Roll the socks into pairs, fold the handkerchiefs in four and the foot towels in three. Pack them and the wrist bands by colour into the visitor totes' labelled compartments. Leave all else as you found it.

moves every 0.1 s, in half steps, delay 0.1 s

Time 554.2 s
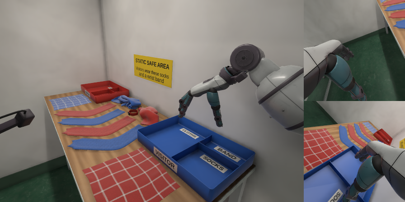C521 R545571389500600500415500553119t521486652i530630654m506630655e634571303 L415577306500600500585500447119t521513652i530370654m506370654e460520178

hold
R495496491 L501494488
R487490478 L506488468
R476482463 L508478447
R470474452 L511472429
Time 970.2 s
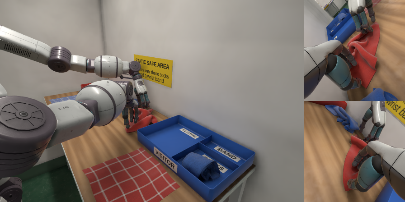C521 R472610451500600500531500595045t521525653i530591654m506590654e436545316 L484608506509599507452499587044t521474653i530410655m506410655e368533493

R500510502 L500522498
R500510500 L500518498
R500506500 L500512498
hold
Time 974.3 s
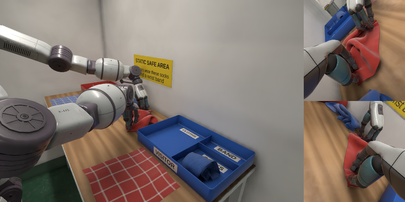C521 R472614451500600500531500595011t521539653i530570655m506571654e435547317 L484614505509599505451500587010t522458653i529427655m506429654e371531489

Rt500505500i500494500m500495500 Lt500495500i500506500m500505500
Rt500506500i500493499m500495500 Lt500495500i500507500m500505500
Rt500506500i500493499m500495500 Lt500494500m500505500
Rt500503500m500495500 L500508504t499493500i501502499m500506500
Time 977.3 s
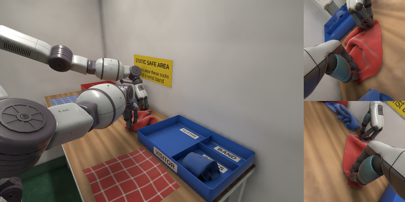C521 R472614451500600500531500595000t521544654i529563655m505562654e435547317 L484614505509599506451499587000t521455655i531437655m505438654e371531489

R502486500 L498476502
R502472500 L496458502500498500500
R500460500 L494444497500496500500
R496454500 L488440497500494500500
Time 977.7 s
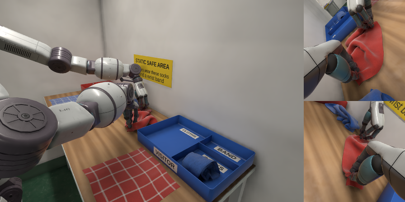C521 R472610451500600500531500595000t521544654i529563655m505562654e436545316 L484608506508599507450498587000t521455655i531437655m505438654e365535494

R496456498500498500500 L486440496498492500500
R498456498 L482442500498490500500
R498456498502498500500 L478442501498488500500
R496456500 L474442499496486500500
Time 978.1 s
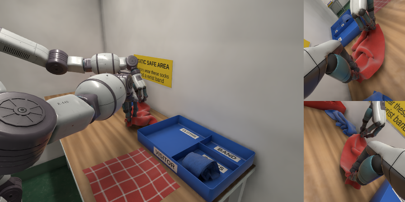C521 R472600451501600500530499595000t521544654i529563655m505562654e438542314 L481594505508599507445499583000t521455655i531437655m505438654e356539501

R494456497502498500500 L472442499496484500500
R494456497502498500500 L472442499498484500500e456510533
R496456498502496500500 L472442499498484500500
R494456497502496500500 L468446500496482500500
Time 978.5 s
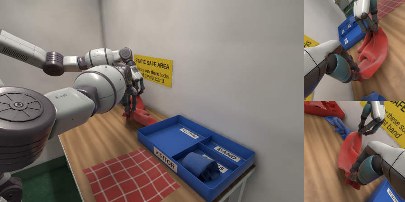C521 R471590450501600502528497596000t521545654i529563655m505562654e440539312 L475581505508599507435500576000t521455655i531437655m505438654e347541508

R494456497502498500500 L466450502496482500500
R494456497502498500500 L457456503496482498500
R494456499502496500500 L453462502494480497500
R494456501504496500500 L445468503494478499500
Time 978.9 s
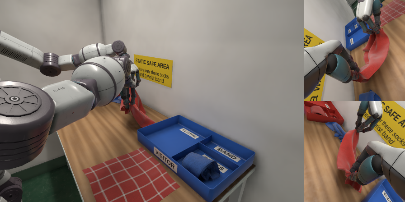C521 R470580450501600504526496596000t521545654i529563655m505562654e441535310 L467571505509599506426503567000t521455655i531438655m505438654e336545513

R492456503504496498500i500476489 L441472505494478499500
R491458505e510482499 L439476505492478499500
R489460509502496500500 L437478504492476497500
R488458513504496500500 L437476504494476497500
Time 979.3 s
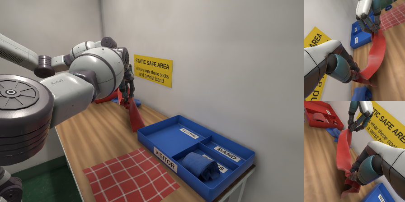C521 R468571451502600507524493597000t521545654i529563655m505562654e443532310 L455564506510599503416506553000t520455654i531438655m505438654e322550517

R486460514504496500500m501490495 L437476504494476499500
R484462516504494500500 L439476505492478499500
R484462518504494500500 L439476505492478497500
R485462520504494498500 L437476504494476497500
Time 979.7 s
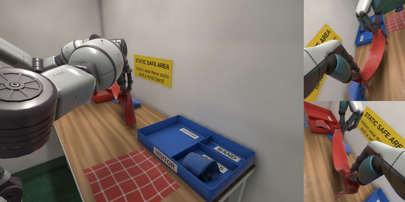C521 R465563454502599510520490597000t521545654i529563655m505562654e444531312 L442559507511599501408510538000t520455654i531438655m505438654e308553519

R483464520 L437476504494476499500
R484468518502496500500 L443478505494480499500
R488472515502496500500 L451482504494482499500
R493478511502496500500 L463486504496486500500
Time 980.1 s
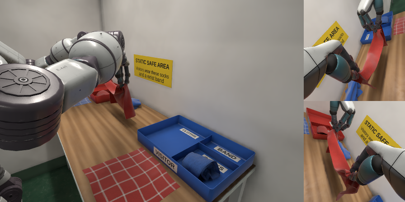C521 R462555458502599512517488598000t521545654i529563655m505562654e446530316 L429554508513599499403513522000t520455654i531438655m505438654e296555521

R493484509502498500500 L474490501498490500500
R495492505502498500500 L486496500
hold
R502500500t504534486 L500500500
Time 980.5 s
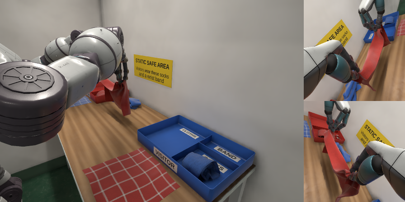C521 R460552460502599513515487598000t521545654i529563655m505562654e446529317 L425552508514599498402514516000t519455654i531438655m505438654e292555521

hold
hold
hold
L502500500
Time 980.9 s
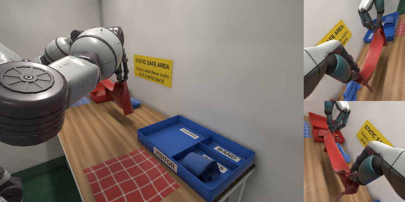C521 R461552460502599513515486598000t521545654i529563655m505562654e446529317 L425552509514599498402514516000t519455654i531438655m505438654e292555521

R500500502
L502500502
hold
hold
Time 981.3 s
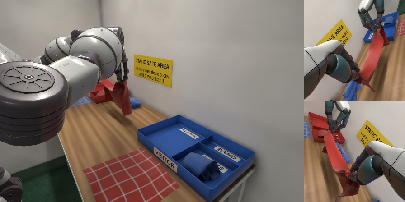C521 R461552460502599513515487598000t521545654i529563655m505562654e446529317 L425552509514599498402514516000t519455654i531438655m505438654e293555521

hold
hold
hold
hold
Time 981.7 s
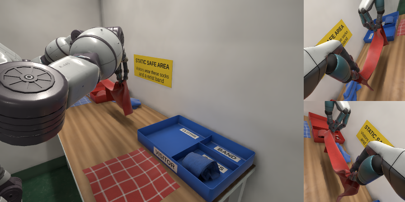C521 R461552460502599513515486598000t521545654i529563655m505562654e446529317 L425552509514599498402514516000t519455654i531438655m505438654e293555521

hold
hold
hold
hold
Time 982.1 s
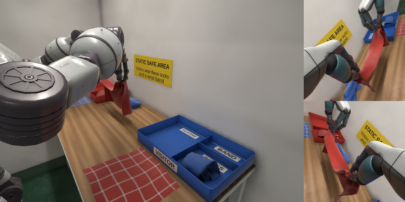C521 R461552460502599513515486598000t521545654i529563655m505562654e446529317 L425552509514599498402514516000t519455654i531438655m505438654e293555521

hold
hold
hold
hold
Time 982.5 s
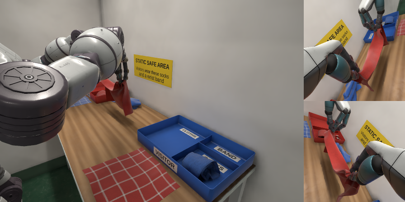C521 R461552460502599513515486598000t521545654i529563655m505562654e446529317 L425552509514599498402514516000t519455654i531438655m505438654e293555521

hold
hold
hold
hold
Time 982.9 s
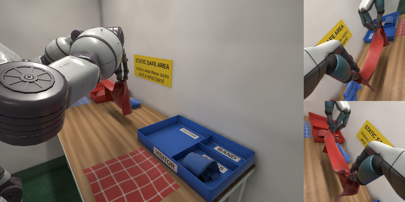C521 R461552460502599513515486598000t521545654i529563655m505562654e446529317 L425552509514599498402514516000t519455654i531438655m505438654e293555521

hold
hold
hold
hold
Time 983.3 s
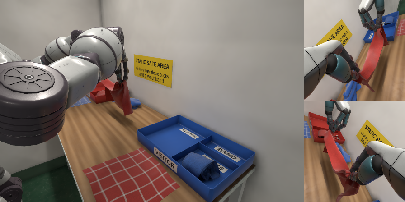C521 R461552460502599513515486598000t521545654i529563655m505562654e446529317 L425552509514599498402514516000t519455654i531438655m505438654e293555521

hold
hold
hold
hold
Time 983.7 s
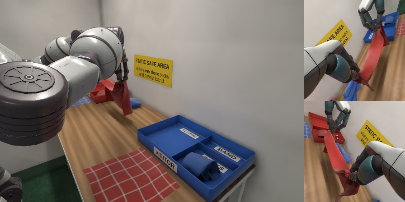C521 R461552460502599513515486598000t521545654i529563655m505562654e446529317 L425552509514599498402514516000t519455654i531438655m505438654e293555521

hold
R502500498 L498498500
R502500496 L498498502500498500500
R505498495 L495500505
R505498493 L495500507
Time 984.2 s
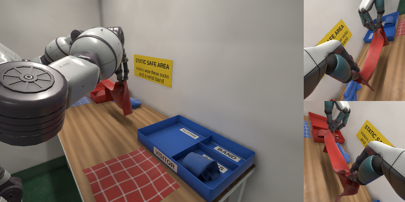C521 R461552460502599513515486598000t521545654i529563655m505562654e446529316 L425552509514599498402514515000t519455654i531438655m505438654e292555521

R505498491 L495500507
R505500491500502500500 L495500507
R505500493 L493500507498500500500
R505500493 L493500507
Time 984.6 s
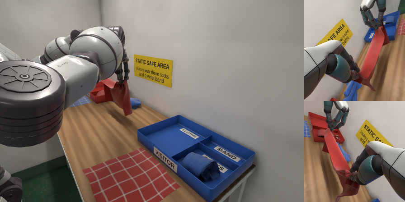C521 R462552458502599514516486598000t521545654i529563655m505562654e446529315 L424552511514599498402514515000t519455654i531438655m505438654e291554522

R505500495 L495500505
R502500496 L498500504
hold
R500500498
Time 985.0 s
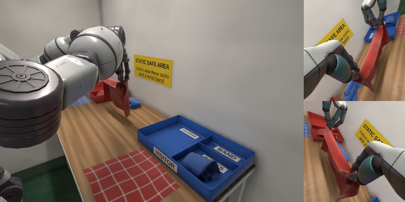C521 R463552457502599514516486598000t521545654i529563655m505562654e446528314 L423552511514599497402514515000t519455654i531438655m505438654e290554522

hold
hold
hold
hold
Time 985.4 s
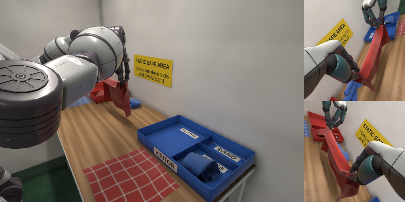C521 R463552457502599513516486598000t521545654i529563655m505562654e446528314 L423552511514599497402514515000t519455654i531438655m505438654e290554522

hold
hold
hold
hold
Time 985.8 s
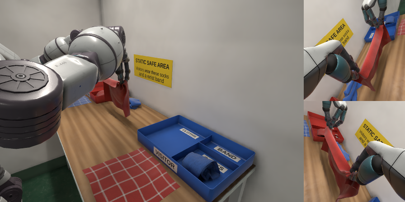C521 R463552457502599513516486598000t521545654i529563655m505562654e446528314 L423552512514599497402514515000t519455654i531438655m505438654e290554522

hold
hold
hold
hold
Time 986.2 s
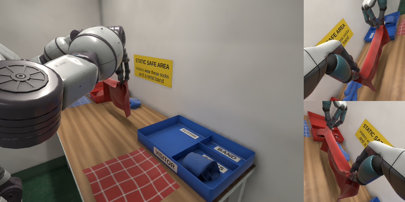C521 R463552457502599513516486598000t521545654i529563655m505562654e446528314 L423552512514599497402514515000t519455654i531438655m505438654e290554522

R511506505502500498500 L509506505
R521514511 L521512511
R533522514500500500500 L533520514
R540524519 L540522517
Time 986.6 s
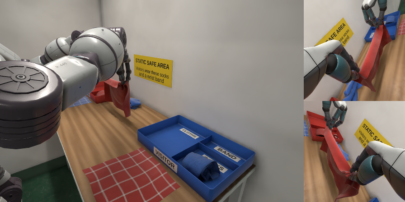C521 R465554458503599514516486598000t521545654i529563655m505562654e446529315 L425554513514599497402514515000t519455654i531438655m505438654e293555521

R544524521 L544524517
R542526521 L544526519502500500500
R536530516 L538530517
R529534512 L529534510
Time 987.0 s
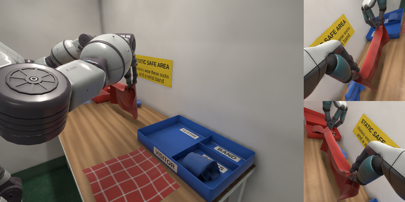C521 R474559462502599514516486598000t521545654i529563655m505562654e446531321 L435559517513599498402513515000t519455654i531438655m505438654e300555520

R514538504 L514540504
R500540496 L500540496
R484540486 L485538488
R472536479e487508470 L472536479
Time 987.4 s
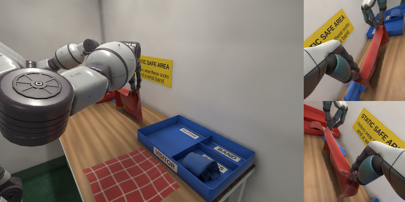C521 R477567463502599514516486598000t521545654i529563655m505562654e444534320 L437567517513599498402513515000t519455654i531438655m505438654e299558518

R465528474e488504462 L465530474
R459524471 L459524469
R457524469 L457524471
R459522469 L459522471
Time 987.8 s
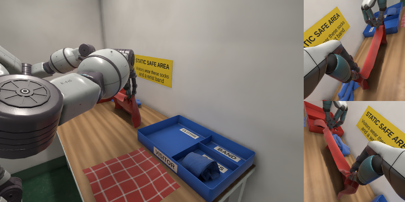C521 R469574457503599514516486598000t521545654i529563655m505562654e442536312 L429573511514599498402514515000t519455654i531438655m505438654e289561515

R459524471 L461524469
R461530471 L461528469500500502500
R461532473498498502500 L461532471e460516483
R463532471 L463534473500500502500e462514481
